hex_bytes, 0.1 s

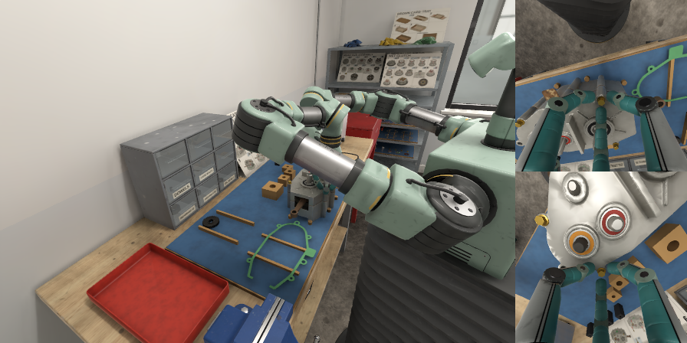R 183 434 878, -1 100 0, -95 -1 31, 22, tips 0 -19 146, 17 10 147, -16 9 147. L 199 433 675, 0 100 0, -26 0 -96, 21, tips 0 18 147, 16 -9 147, -16 -9 147. Base. Camera 567, -3 47 88, 100 6 0

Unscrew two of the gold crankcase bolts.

7F17F97F7808800808E088008327FF7CC7E68018277E5801800800800800800800E348007CD7FF7DA81A80082D8157FF800800800
